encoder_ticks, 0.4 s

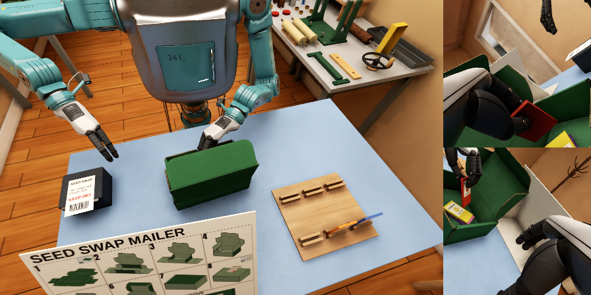R joints 124 84 -120 132 71 -37 21, 453 -260 182, 17 12 -98, 80 56 21, 91, tips 15 -6 124, 21 99 125, 4 100 126. L joints 23 16 -28 121 33 -51 -7, 497 13 126, 40 -42 -81, -57 58 -58, 0, tips 16 -38 124, 22 -54 125, 5 -53 125. Torso joints 256. Base. Camera 844 7 667, -56 9 -82, 16 99 0
3454,3009,683,3554,2860,1631,2293,91,15,-6,124,21,99,125,4,100,126,2305,2235,1731,3430,2421,1470,1968,0,16,-38,124,22,-54,125,5,-53,125,256,0,0,2048

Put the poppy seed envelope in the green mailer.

3454,3009,683,3554,2860,1632,2292,91,15,-6,124,21,100,125,5,99,125,2290,2229,1699,3330,2429,1577,1916,0,16,-43,122,22,-51,124,5,-51,124,256,0,0,2048
